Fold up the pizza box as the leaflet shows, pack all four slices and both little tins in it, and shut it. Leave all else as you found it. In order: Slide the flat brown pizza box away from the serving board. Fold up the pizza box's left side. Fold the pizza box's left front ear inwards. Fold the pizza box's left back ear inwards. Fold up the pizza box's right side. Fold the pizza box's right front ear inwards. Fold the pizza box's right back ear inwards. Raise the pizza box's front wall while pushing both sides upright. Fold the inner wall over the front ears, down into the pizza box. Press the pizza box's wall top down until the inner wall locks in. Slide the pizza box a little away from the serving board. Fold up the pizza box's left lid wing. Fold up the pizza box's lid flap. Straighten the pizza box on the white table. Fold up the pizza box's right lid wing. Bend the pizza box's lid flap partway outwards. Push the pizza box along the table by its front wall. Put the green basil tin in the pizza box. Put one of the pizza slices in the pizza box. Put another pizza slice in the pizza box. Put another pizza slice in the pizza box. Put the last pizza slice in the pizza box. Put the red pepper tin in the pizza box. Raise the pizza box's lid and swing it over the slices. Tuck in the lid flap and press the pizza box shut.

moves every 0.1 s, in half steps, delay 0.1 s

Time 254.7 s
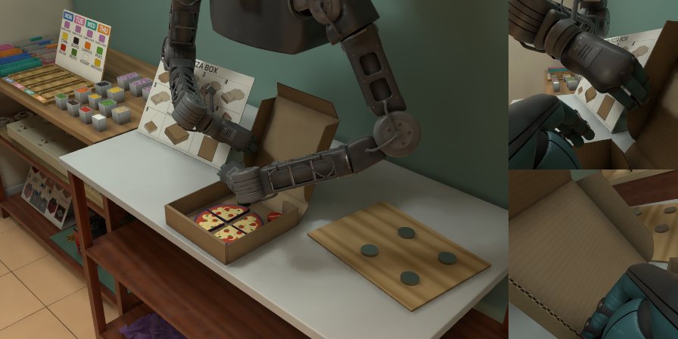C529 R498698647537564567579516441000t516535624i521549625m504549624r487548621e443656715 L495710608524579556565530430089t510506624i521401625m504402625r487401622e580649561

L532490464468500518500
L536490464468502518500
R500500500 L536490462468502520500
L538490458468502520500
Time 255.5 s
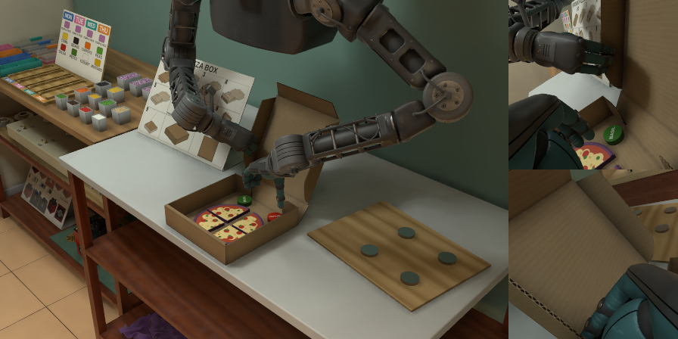C529 R498698647537564567579516441000t516535624i521549625m504549624r487548621e443656715 L510705589498599513559512420089t514505624i521401625m504402625r487401622e602622550

L564492456470504520500
L572494460470506520500
L564496474478504516500
L550498488488504512500
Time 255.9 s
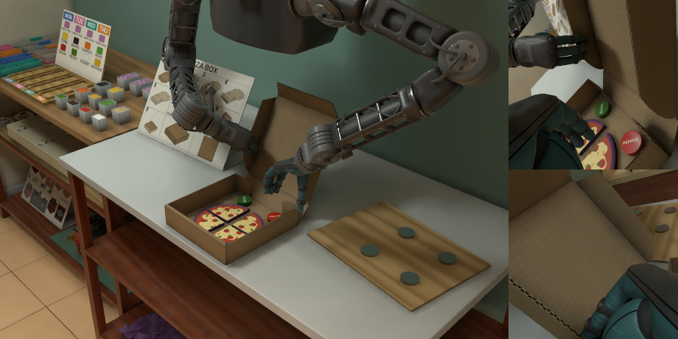C529 R498698647537564567579516441000t515535624i521549625m504549624r487548621e443656715 L522704580484598491555502417089t514505624i521401625m504402625r487401622e604597539

L542500494492504510500
Re500500498 L542500492492504510500e492462490
Re500500498 L550500496492504510500e504468502
L572502506492504518500e502470504
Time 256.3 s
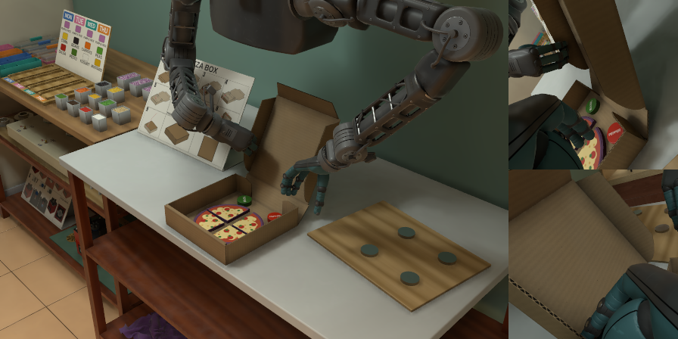C529 R498698647537564567579516441000t515535624i521549625m504549624r487548621e443656714 L532703578475596485553500415089t514505624i521401625m504402625r487401622e599585532

L598506524494506526500
L598508538498504532500
L576512550502502534500
L560514560506498536500
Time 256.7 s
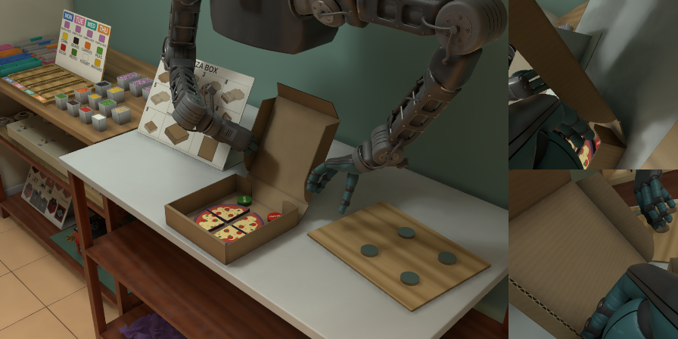C529 R499698647537564567579516441000t515535624i521549625m504549624r487548621e443656714 L549704581458589482550505413089t515505624i521401625m504402625r487401622e600581533

L548514564506494536500
L542516568506494536500
L538516568506494536500
L536516566504494536500
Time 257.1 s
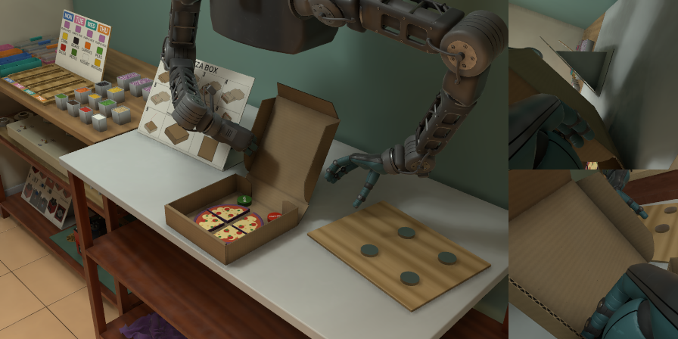C529 R498698647537564567579516441000t515535624i521549625m504549624r487548621e443656714 L559706595437576484548522415089t515505624i521401625m504402625r487401622e606594540

L530514558504496532500
L516508534502498518500
hold
Rt500515495r501500500 L500500498
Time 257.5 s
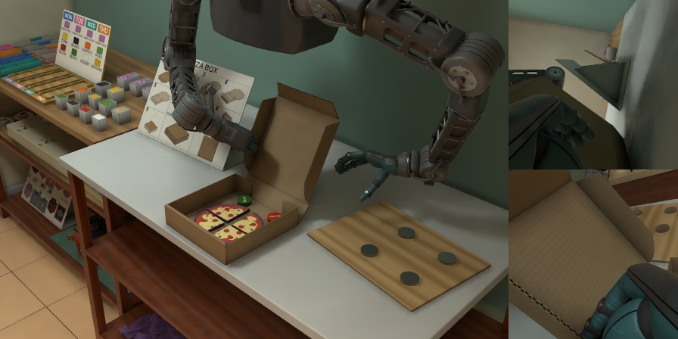C529 R498698647537564567579516441000t515535624i521549625m504549624r487548621e443656714 L565708607422561484545535418089t515505624i521401625m504402625r487401622e610607551

L500500498500500500500
hold
hold
hold
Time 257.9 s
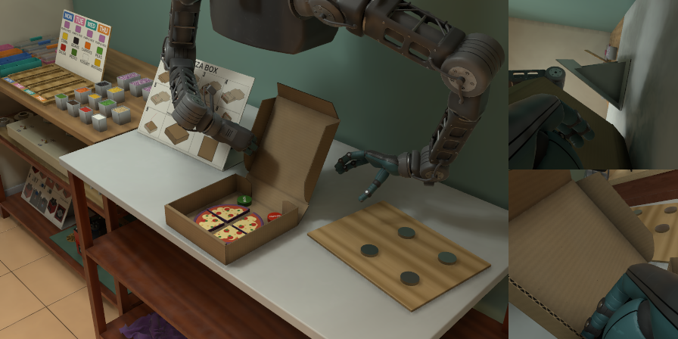C529 R498698647537564567579516441000t515535624i521549625m504549624r488549621e443656714 L565708606422560483545535418089t515505624i521401625m504402625r487401622e610607551

hold
hold
L498500500
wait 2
L496500504
L472504526
L446508550
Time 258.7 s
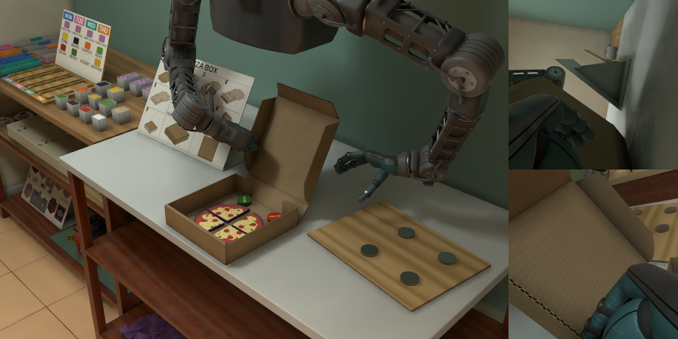C529 R498698647537564567579516441000t515535624i521549625m504549624r488549621e443656714 L564708607422560483545535417089t515505624i521401625m504402625r487401622e610607551

L432508562
L432508560
L428510552
Rm500499500r499500500 L426510544
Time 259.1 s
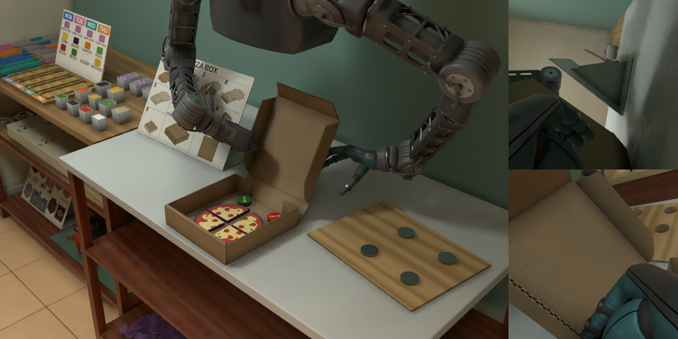C529 R498698647537564567579516441000t515535624i521549625m504549624r488549621e443656714 L551710618422560483545535417089t515505624i521401625m504402625r487401622e611613556

L436504526
L452498508
L474498498
hold
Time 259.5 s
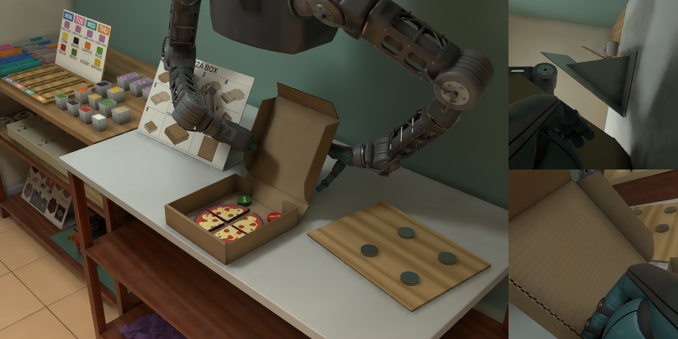C529 R498698647537564567579516441000t515536624i521549625m504550625r487549622e443656714 L538711624422560483545534417089t515505624i521401625m504402625r487401622e611619560

hold
Rt501511496i499494497
Rt500504499i500498499m500499500
R498500498t500499500i500501500m500501500r500501500
Rt500497500i500503500m500503500r500504500
R496498496t500495500i500506501m500506500r500506500
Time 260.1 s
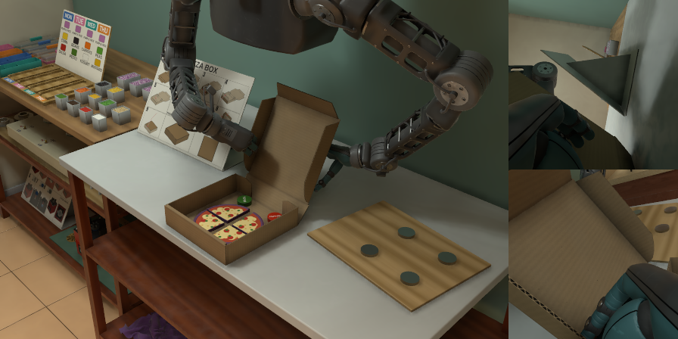C529 R498698647537564567579516441001t515534625i521550625m504550625r487550622e443656714 L537711624422560483545535417089t515505624i521401625m504402625r488401622e611619560

R492492492t500484499i500524501m500515500r500520501
R478480478t500475500i500525501m500525501r500530500
R462472464498502500500t500468500i500530500m500535501r500535500
R454476444496502502500t500479500i500528499m500527501r501526500 Lr499500499
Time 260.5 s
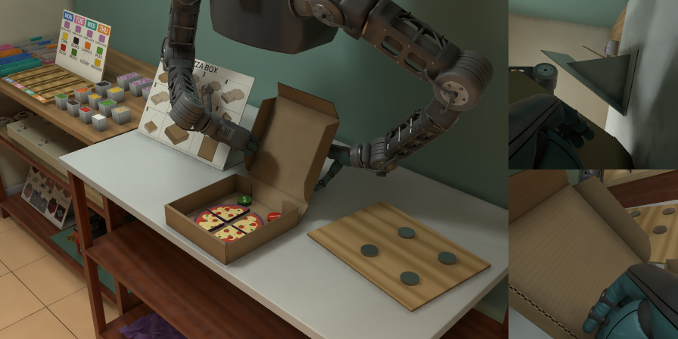C529 R496696645537564568579516441033t515520624i521570626m504566625r487569622e442657712 L537711624422560483545535417089t515505624i521401625m504402625r488401622e611619560

R454488430494504502500t500486499m500519500r500517499e492516448
R454500418490506504500m500510499r500509499e496516440
R456508412488508504500
R454512408488508504500t500499500
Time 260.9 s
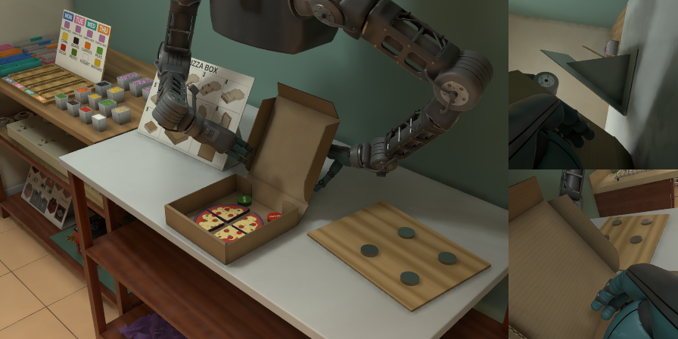C529 R486693631538567563577514438085t515496624i521597625m504595626r487597622e440660702 L537711624422560483545534417089t515505624i521401625m504402625r487401621e611619560

R456512406488508504500m500501500 Lr500500501
R456512406488510506500
R456512408486510506500
R454512408486508506500
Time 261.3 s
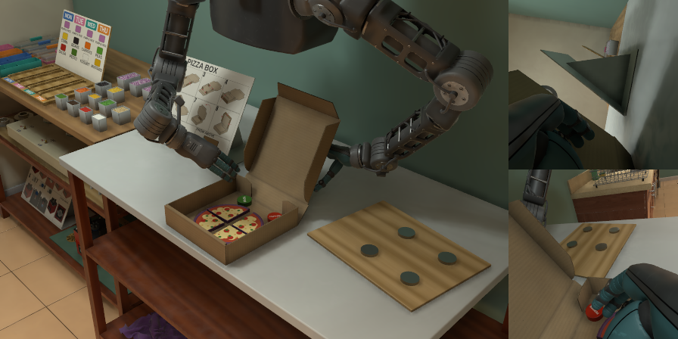C529 R477696610540574555572511432087t515495624i521598625m504598625r487599621e437661688 L537711624422560483545534417089t515505624i521401625m504402625r488401622e611619560

R456512408486508506500e478492434
R456512408488508504500e464484436
R456514410488508504500e454476436
R460520410488508504500e468476434 Lr499501500
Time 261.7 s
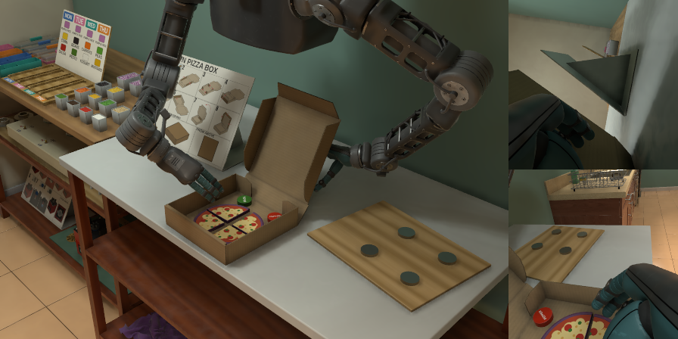C529 R468699590540580545568507427087t515495624i521598625m504598625r487599621e432660673 L537711624422560483545534417089t515505624i521401625m504402625r488401622e611619560

R468530412490508504500
R482546418494506504500
R492560424496502502500 L500500500
R502568442
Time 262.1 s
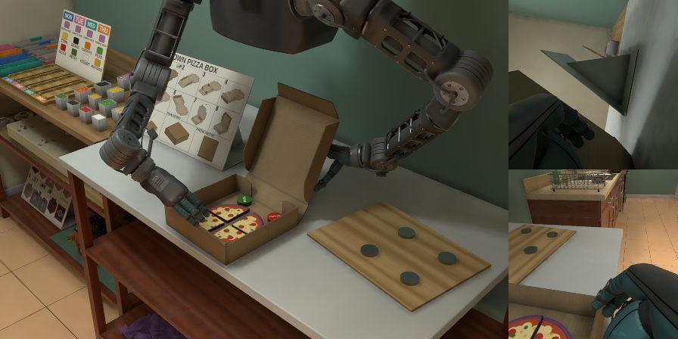C529 R461706571540583538564504423087t515495624i521598625m504598625r487599621e429655658 L537711624422560483545535417089t515505624i521401625m504402625r487402622e611619560

R508570462e516480444
R514558492e504490476
R516540510e502502504
R520522520e506512520
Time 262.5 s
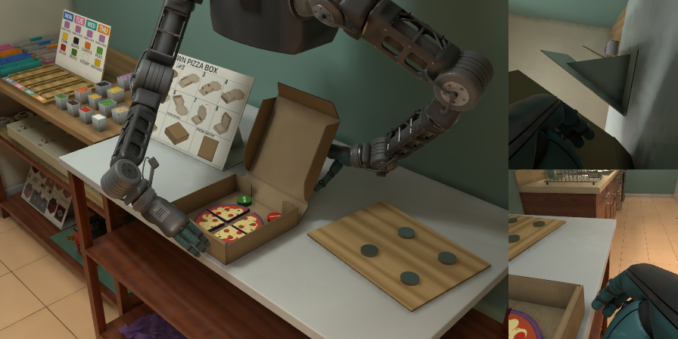C529 R462719563540583537564503423087t515495624i521598625m504598625r487599621e433651645 L537711624422560483545534417089t515505624i521401625m504402625r487401622e611619560

R520512520e506514524
R512504512e502508518
Lr500500499
R502500502500500500500
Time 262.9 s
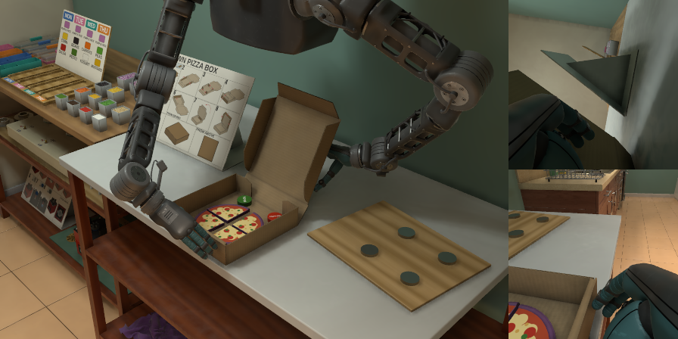C529 R466723566540584537564503423088t514496624i521598625m504598625r487599621e433653649 L537711624422560483545535417089t515505624i521401625m504402625r487402622e611619560

hold
Rt501500500 L498502498502500500500
R502502502 L482516492508500500500r500500501
R504504504t502500500 L466530486516498502500r500500501
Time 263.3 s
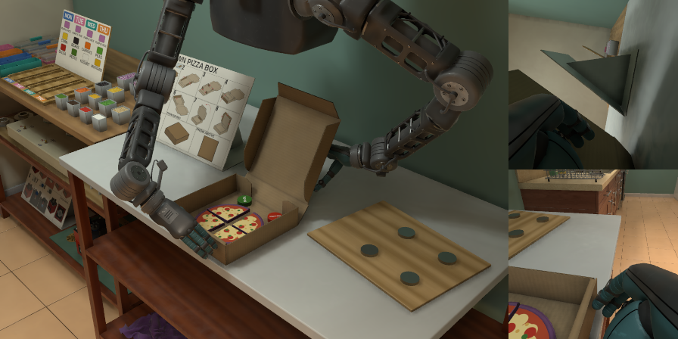C529 R466723566540584537564503423087t514496624i521598625m504598625r487599621e433653649 L537711624422561484545535418089t515505624i521401625m504402625r488401621e610619560

L456536484518496504500
L458534484518496504500
R502502502 L462524482514504504500
L466512480510510504500
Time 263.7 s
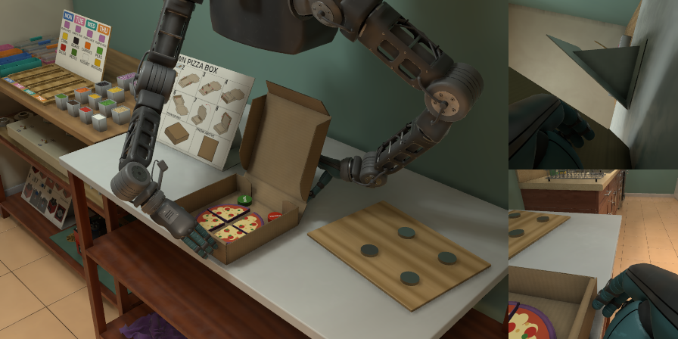C529 R466723566540584537564503423088t514495624i521598625m504598625r487599621e434653649 L529718621421560489545545423089t515505624i521401625m504402625r488401621e606626561

Rt503500501 L472500476516510498500
L476488476522508492500r499501501
L478482474528500486500
Ri501499500 L478482474530492484500r498502500
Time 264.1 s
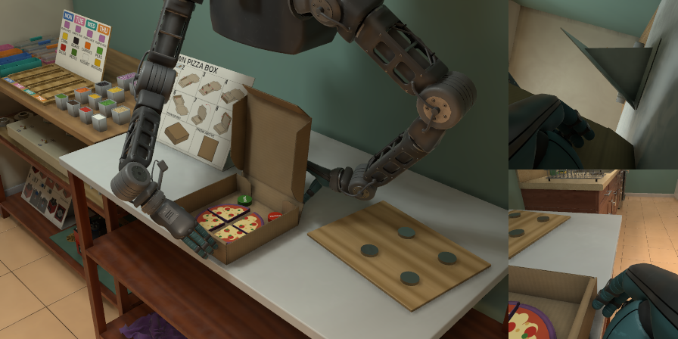C529 R466723566540584537564503423088t514495625i521598625m504598625r487599621e434653649 L523718617421561502540554426089t515505624i521401625m504402625r488400622e602628555

Rt503500500 L476486476530486484500r498502500
L476488476528482484500
L478492478526478482500
L480494480524476482500
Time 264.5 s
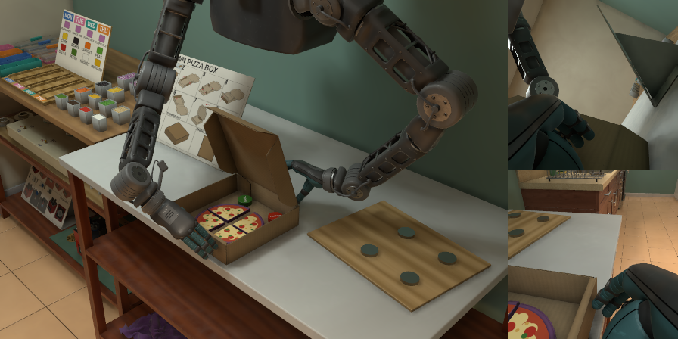C529 R466723566540584537564503423088t515495625i521598625m504598625r487599621e434653649 L518715612428569510552563443089t516505624i521401625m504402625r488401622e601625552

Rt503500500 L482498480524476482500
L484500482524476482500t498498500
Rt503500499 L486502484522476480500t497498500r498502500
Ri500499501 L488504484520478478500r498502500
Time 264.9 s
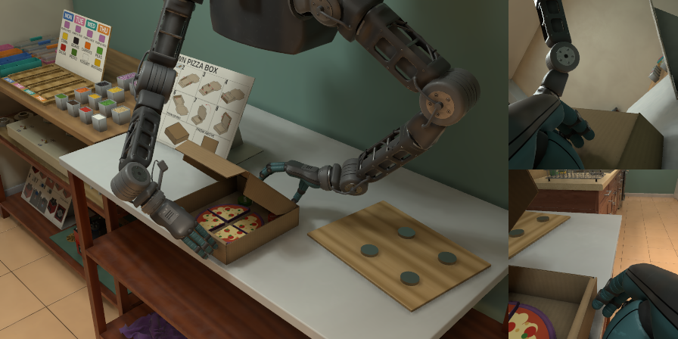C529 R466723566540584537564503423088t515495625i521598625m504598625r487599621e434653649 L515715608436576512569563465089t517506624i521401625m504402625r488401622e602624552

L488506484520478476500t496498500r498502500
Rt503501500 L488506484518480478500
L492504490510488486500t495498500e500496498
Ri501499500 Lt495497501
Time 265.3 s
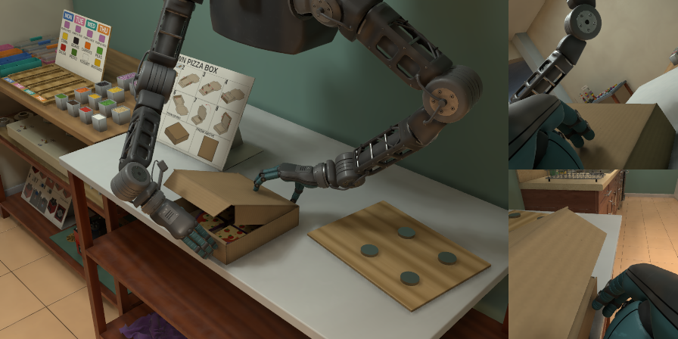C529 R466723566540584537564503423088t515495624i521598626m504598625r487599621e434653649 L513716606447584515583555486089t517506624i521401625m504402625r487401621e604623553

Rt503501501
Lt495496501
R500498500498502502500 L500502498t494496500r500501501
R490486494492502508500t504501501 L502504500498502500500t494496500
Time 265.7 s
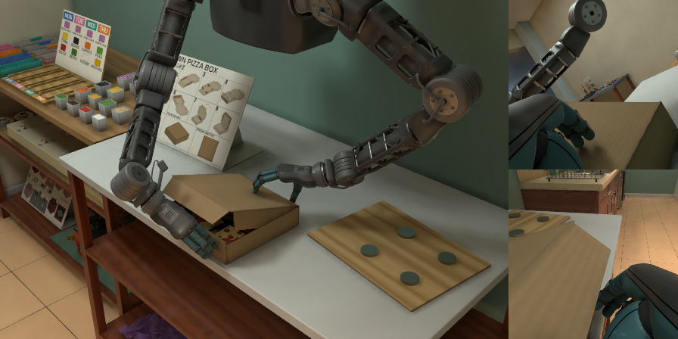C529 R466723566540584537564503423088t515495624i521598626m504598625r487599621e434653649 L513716605449585515584553489089t517506625i521401625m504402625r486402621e603623553

R480470488486502516500 L502504502t494496500r501501501
R478452484480502524500
R484442488476502528500t498500500i500501500 L500502502500502500500r501502500
R494440494474500528500 Lt499498500
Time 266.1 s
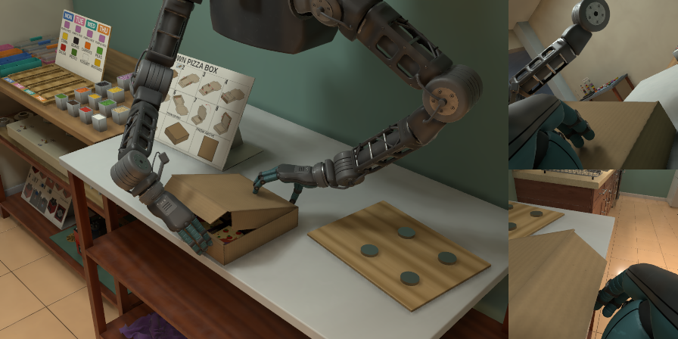C529 R463718564531591528563503422087t518496625i522597626m504598625r487599621e430654654 L513716605449585515584553488087t512503625i521401625m504402625r487401622e603623553

R502444500476500526500t497499500 L500502500t500499500
R508472506484500516500
R512504512492500508500 Lt501500500
R516524514
